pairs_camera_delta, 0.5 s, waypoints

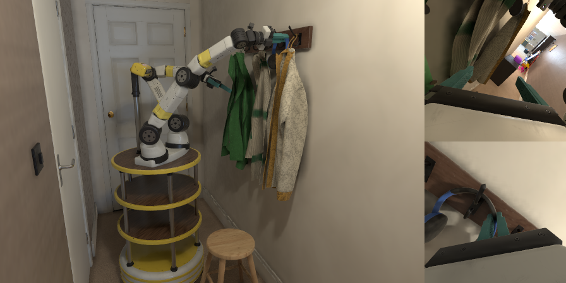R 374 -531 1514, 93 -13 34, 20 -60 -78, 11. L 71 -336 1855, 59 49 -64, -66 -15 -73, 110. Camera 1476, -1 -97 -25

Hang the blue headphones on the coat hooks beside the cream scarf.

R: position x=+1 y=+6 z=+4 rotation rx=-0.2 ry=-0.4 rz=+0.6 grip=-11 | L: position x=+0 y=+0 z=+0 rotation rx=+0.0 ry=+0.0 rz=-0.1
